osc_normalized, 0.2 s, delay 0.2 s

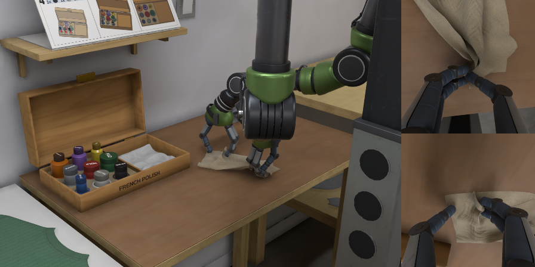R 518 -54 840, -2 0 -100, -86 -51 2, 45, tips 0 -32 146, 12 31 147, -12 30 147. L 328 -50 845, 17 -5 -98, -12 -99 3, 0, tips 0 4 142, 12 -7 144, -12 -5 144. Base. Camera -586 964 1527, 70 -60 -39, -64 -76 1

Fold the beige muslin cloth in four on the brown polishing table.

[-0.006, 0.028, 0.096, 0.000, 0.003, 0.096, 0.27, 0.000, 0.000, 0.000, 0.000, 0.000, 0.000, 0.000, 0.000, 0.000, 0.000, 0.000, 0.000, 0.000, 0.000, 0.000, 1.00, 0.000, 0.000, 0.000, 0.000, 0.000, 0.000, 0.000, 0.000, 0.000, 0.000, 0.000, 0.000]
